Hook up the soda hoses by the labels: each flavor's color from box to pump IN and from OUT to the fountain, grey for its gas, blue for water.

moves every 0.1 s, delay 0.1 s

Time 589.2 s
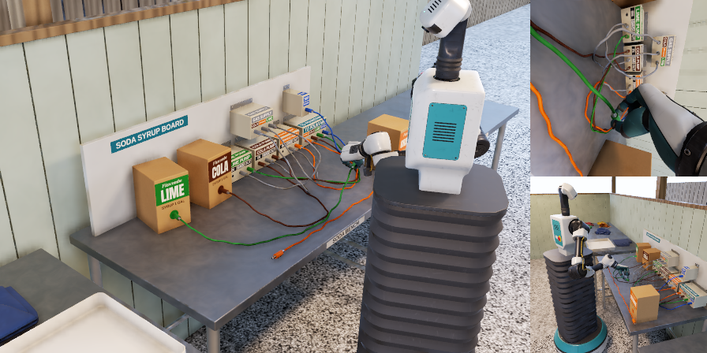C525 R579721752522574563405500533003t514534624i516560626m507545563r490543556l478542551e668684711

R457472491500494500500
R457473491500493500500
R457476491500492499500
R457479491500490499500
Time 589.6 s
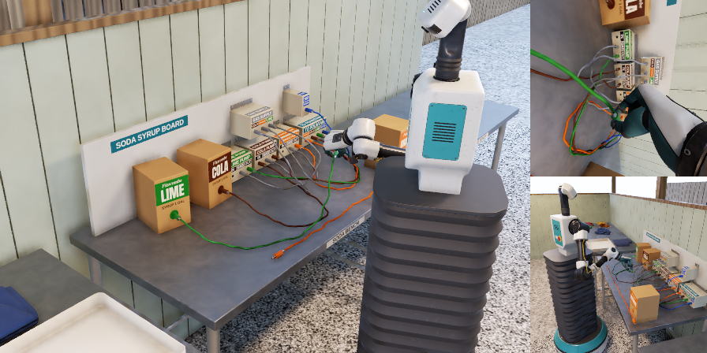C525 R561710749516575565403500523003t514534624i516560626m507545563r490543556l478542551e647699702

R459484491500486499500
R462488491501483499500t503517494i503482493
R464491491501481499500t503520493i504479492
R463492491500481499500t503523492i504476490
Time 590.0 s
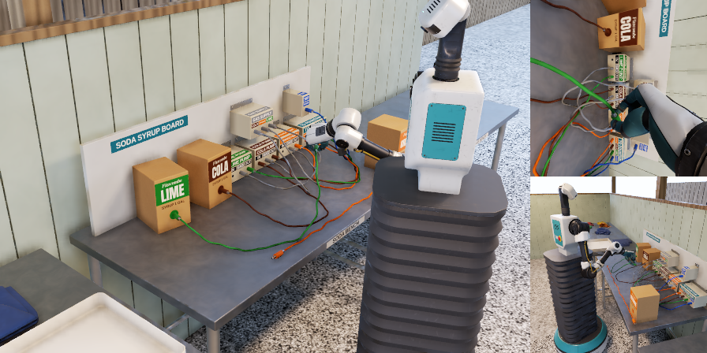C525 R543704746503574567400502503003t514534624i516559626m507545563r490543556l478542551e631703698

R463493490500481498500t504525490i504473488
R462495490500481498500t505527489i502471486
R463498490500481499500t507530487i503468484
R464501490500481499500
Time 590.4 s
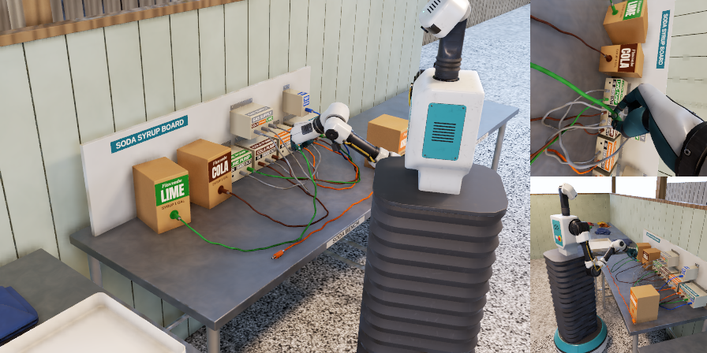C525 R527702742487574566403505475002t512535624i517559626m507545563r490543556l478542551e619703699

R466506490501481498500
R470509490501481498500t508530487i506469485
R472513490501481498500
R474516491502481498500
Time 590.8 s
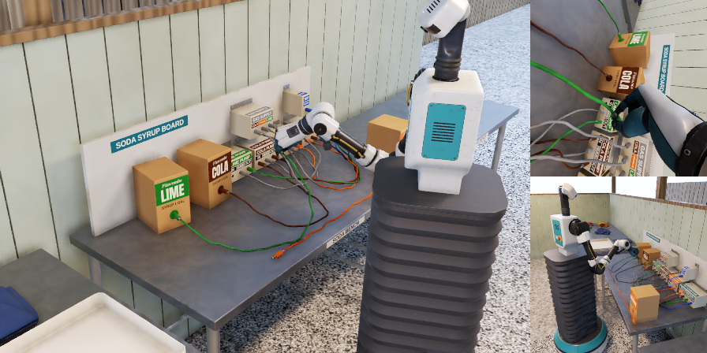C525 R512706738471574561414509449002t513535624i516559626m507545562r490543556l478542551e610702700

R475520493502481497500
R476522496502482497500
R474527502501487498500
R473533508500492500500
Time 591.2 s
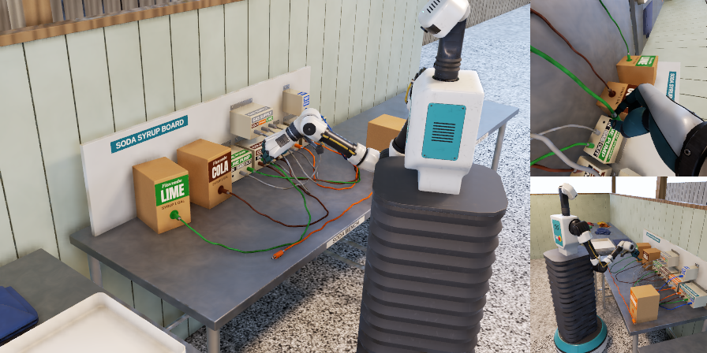C525 R501715736459574554431514429002t514535625i516559626m507545562r490543556l478542551e603699702

R474535514500495500500
R475535519500497500500
R477530522500498501500
R479525522
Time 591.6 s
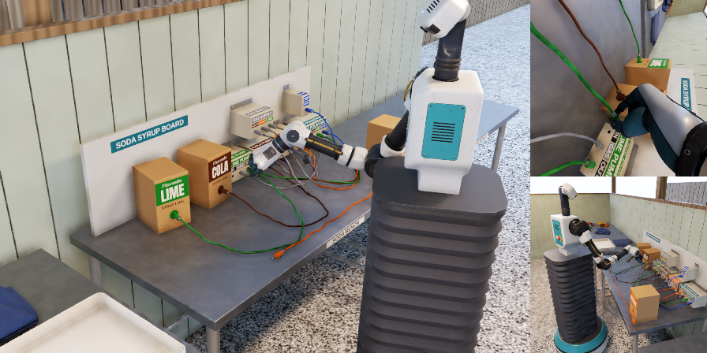C525 R490729742456574551436514424002t515535625i516559626m507545562r490543556l478542551e596697704

R483518519
R487511515501500500500
R491506511
R493503508
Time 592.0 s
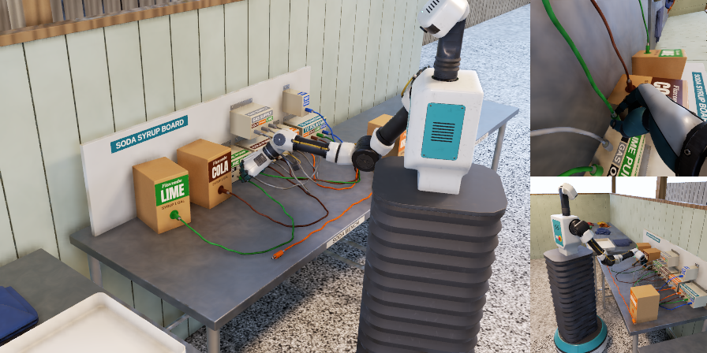C525 R482738751455574551437514424002t515535625i516559626m507545562r490543556l478542551e585690707

R497501504t504524491i505476490
Rt503515495i503484495
hold
Ri503484494
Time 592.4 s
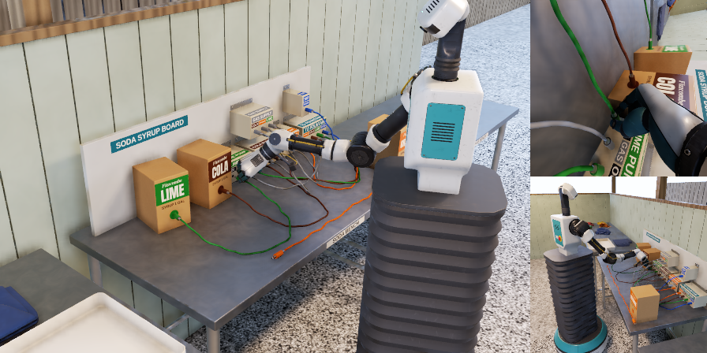C525 R480740753455573551437514424003t516535625i515560627m507545562r490543556l478542551e583688708

Rt501515495i502483494
hold
hold
R502498498
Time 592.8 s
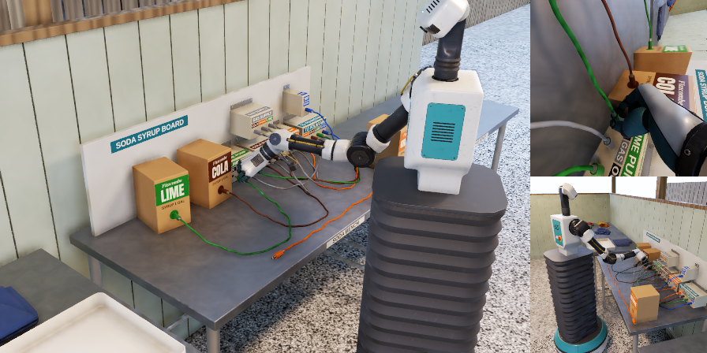C525 R480740753455573551437514424003t515534625i515560626m507545562r490543556l478542551e583688708

hold
hold
hold
R498497500499499498500
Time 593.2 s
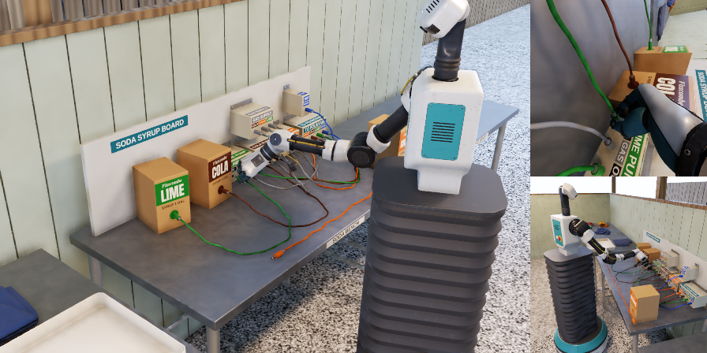C525 R481740752455573551437514424003t515534625i515560626m507545562r490543556l478542551e583689708

R496497502497499497500
R496496502498499498500
R498498501
R498498501
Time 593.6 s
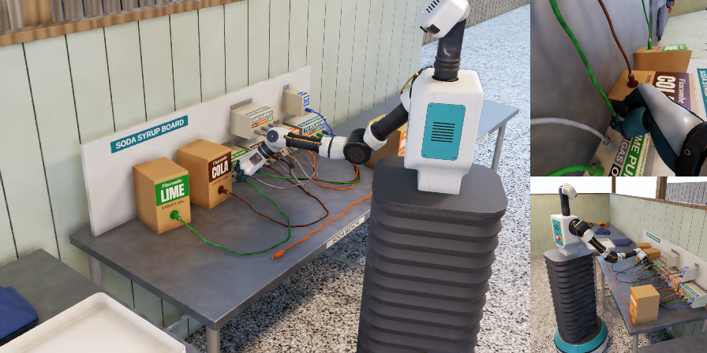C525 R479739753456576548438514422003t515534625i515560626m507545562r490543556l478542551e580685709

R498497501
R498497501
R499498500
R499498500
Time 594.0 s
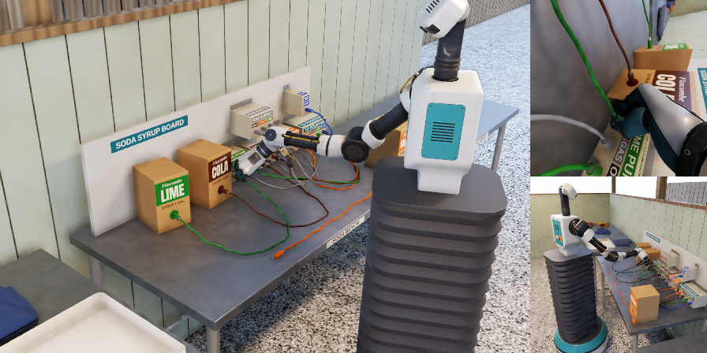C525 R478739754456576548438514422003t515534625i515560626m507545562r490543556l478542551e578684710

R499498500t500515495i503483494
hold
hold
hold
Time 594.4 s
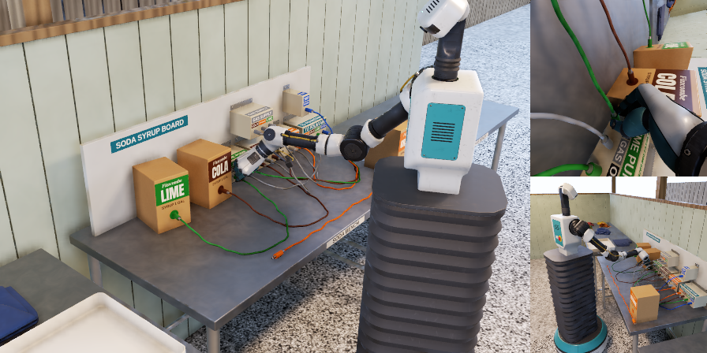C525 R477739755456576548438514423003t515534625i516560626m507545562r490543556l478542551e577683710

hold
R499498501500499500500
R498497502500498500500
R497496503500498500500t500517494i503481493
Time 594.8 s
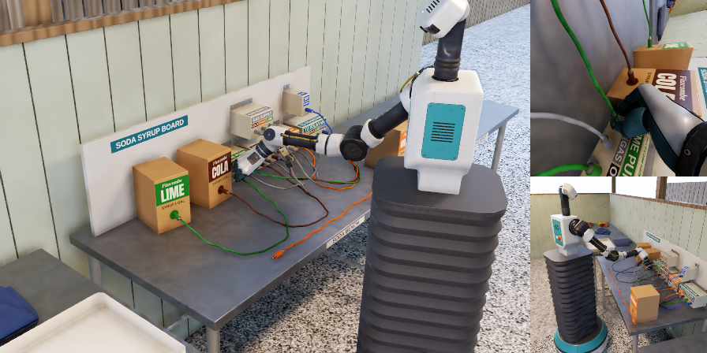C525 R477739755456576548439514422003t515535625i516560626m507545562r490543556l478542551e576682710

R496497504500498500500t500520493i504479492
R496497504500498500500t500523491i504476490
R496497503500498500500t500525490i504473488
Rt500528488i502471486
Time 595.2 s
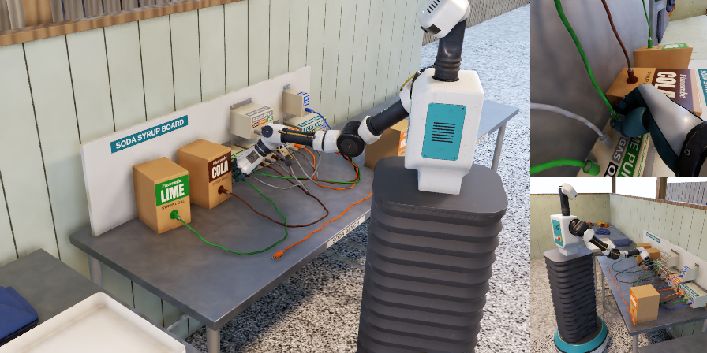C525 R476739756455576546441514420002t516535625i519559627m507545562r490543556l478542551e574680711

Rt501530486i503468484
hold
hold
R500499500
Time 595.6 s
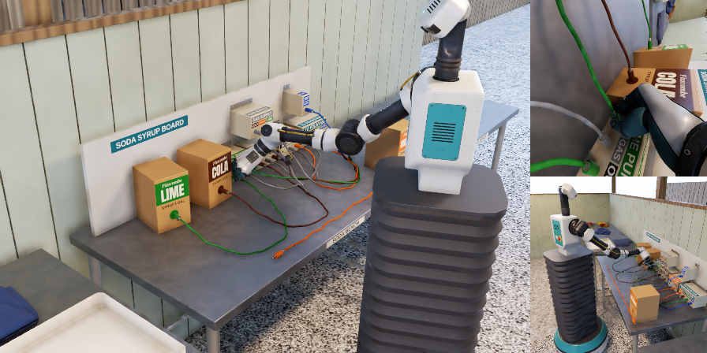C525 R476739756455577546442514420002t516535624i516559626m507545562r490543556l478542551e573679712

R502501500
hold
hold
R501499499
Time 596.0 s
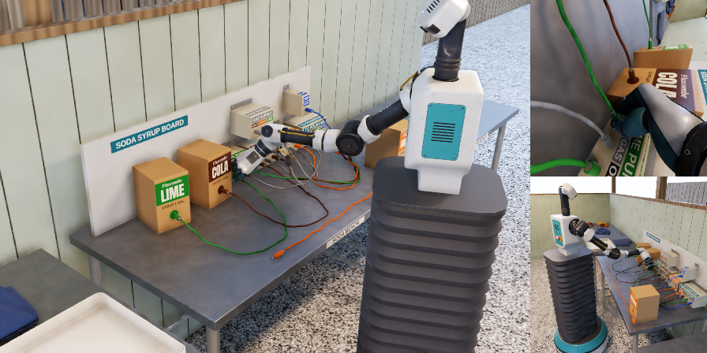C525 R476740756455576546442514420002t515535624i516559626m507545562r490543556l478542551e574680712

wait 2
Rt501523491i504475489
Rt500508498i501491498
Rt500499500i500501500
Rt500497500i500503500
Rt500495499i500504499
Rt500494500i499505499m500499505r500498504l500498504
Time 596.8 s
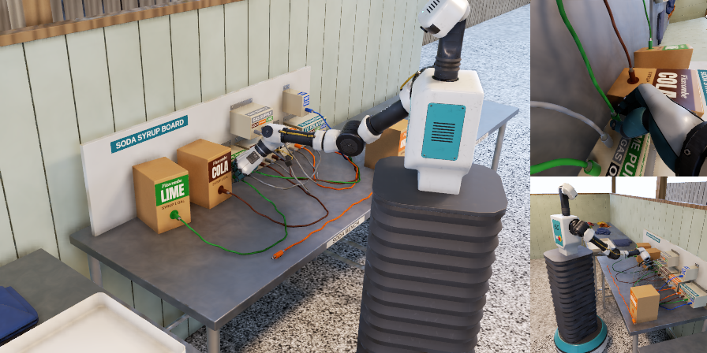C525 R476740756455576546442514420006t515533624i516562627m507545562r490543556l478542551e574680712

Rt500496500i499503499m500499504l500499503
Rt500499500i499501499m500499508r500498507l501498506
R502498498m500500505
R504498496500502500500i500499500r500500504l500500503
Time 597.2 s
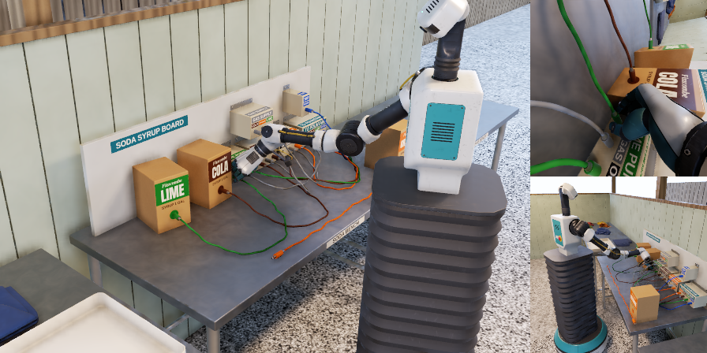C525 R476740756455576546442514420011t515529624i515566625m507543569r490541561l478540556e574680712

R507498493501503500500i500499500m499500502r500500502l500500502
R508498491501504501500m499499503r500500502l500500502
R508498491500504501500m500500502r500500502l501499502
R505498494m500500502
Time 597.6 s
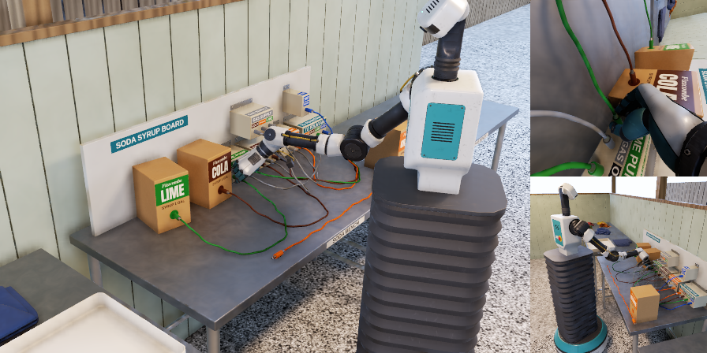C525 R478740754456576548439514422010t515529624i515565625m506543572r490540564l478540558e579684710

R502498497500501500500
hold
hold
Rt500504500i500496500
